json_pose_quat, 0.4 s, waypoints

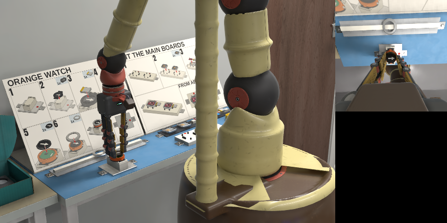R 471 116 67, 1 0 -100, 7 -100 0, 32. Camera -753 829 721, 75 -56 -36, -60 -80 -2
{"arm": {"position": [0.471, 0.116, 0.067], "rotation": [0.001, 0.999, 0.034, 0.004], "gripper": 0.032}}

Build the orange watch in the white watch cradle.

{"arm": {"position": [0.472, 0.116, 0.063], "gripper": 0.028}}
